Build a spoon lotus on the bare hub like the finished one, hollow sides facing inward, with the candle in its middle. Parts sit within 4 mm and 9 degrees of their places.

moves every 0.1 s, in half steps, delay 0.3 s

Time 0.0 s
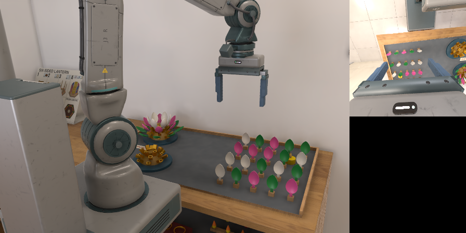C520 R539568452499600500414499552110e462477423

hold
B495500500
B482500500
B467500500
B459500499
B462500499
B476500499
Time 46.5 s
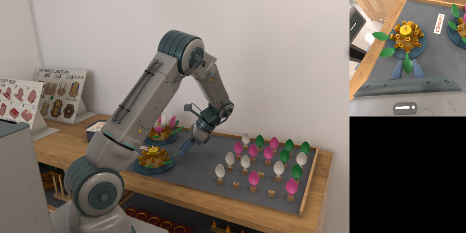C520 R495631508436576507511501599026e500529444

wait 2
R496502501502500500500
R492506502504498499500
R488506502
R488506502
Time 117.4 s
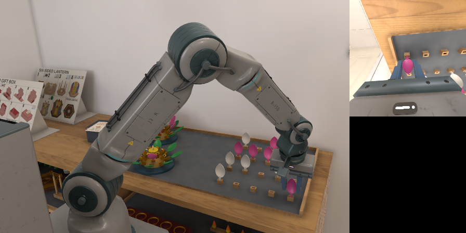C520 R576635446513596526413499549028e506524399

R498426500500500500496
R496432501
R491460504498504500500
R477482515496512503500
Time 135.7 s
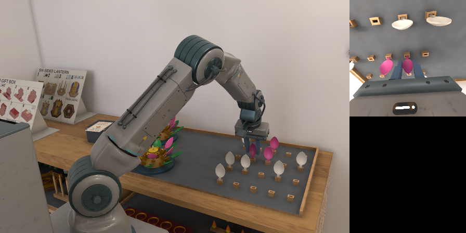C520 R563635508513596525413499549027e510533432

R490474502498498500500
R473486508495496503500
R446484515491492506500
R417478523487486507500
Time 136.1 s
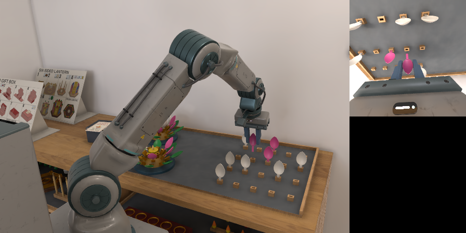C520 R562624508513596525413499549026e507529430

R396472528481482508500
R386470530479482508500
R382472531477482509500
R382474531477482509500
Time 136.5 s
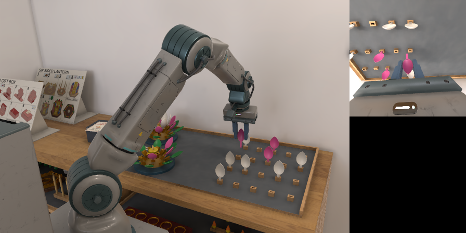C520 R549620511507598518409499542026e503526432

R382476531477480509500
R382478531477480507500e471500539
R381480529477480505500e474506542
R384484530478482505500
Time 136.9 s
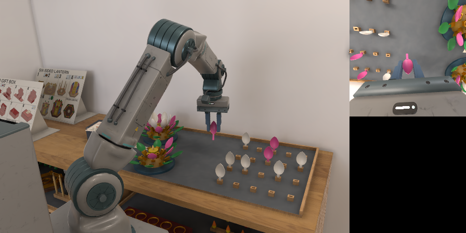C520 R528615517501600505405499531026e494523439

R384486530478482505500
R384500530477480505500
R386522530476480503500
R396544528480482502500
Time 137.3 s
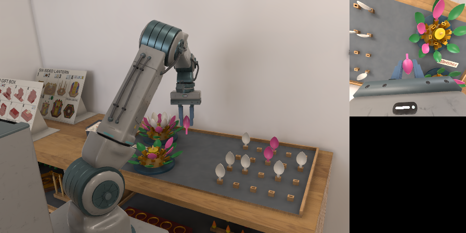C520 R500610524497599486401499516026e488523448

R411558523484486501500
R437556513488490500500
R464542505492494500500
R485524499
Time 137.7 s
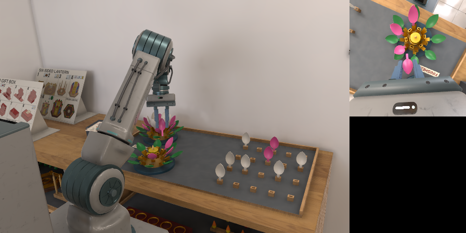C520 R479614530498596471400499503026e481530462

R497512495
R501506494
hold
R500500498
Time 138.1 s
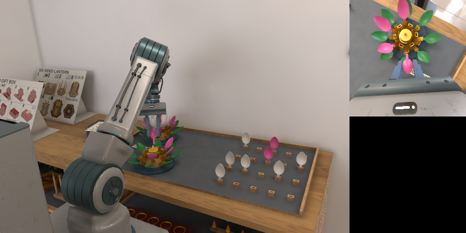C520 R469623531500594465400499498026e478536470

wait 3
R502506498500502502500
R501510494
R500512492500502502500
R500510492
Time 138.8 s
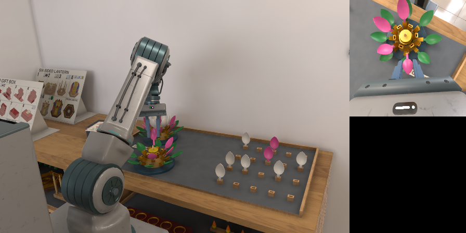C520 R469624530500594465400499498026e478535470

R500510490
R500512488
R500512488
R502510491e510504498
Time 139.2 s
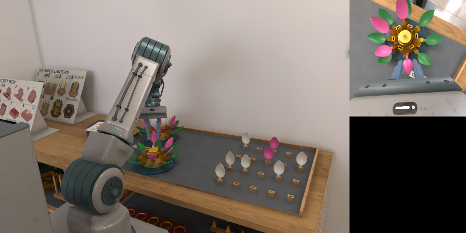C520 R469626529498594465400498500026e479535469

R501506494
hold
hold
R500502498498500500513
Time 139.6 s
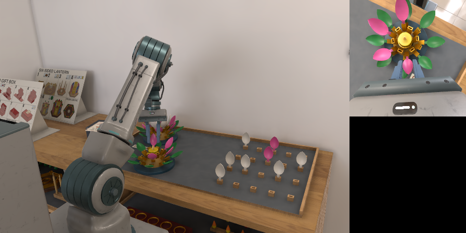C520 R469628527498594465400498500026e480535468

hold
hold
hold
hold
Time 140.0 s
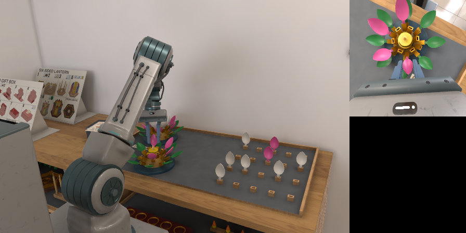C520 R469629527498594466400498499026e480535468

hold
R499480506
R500462512
R501454516
R501460514
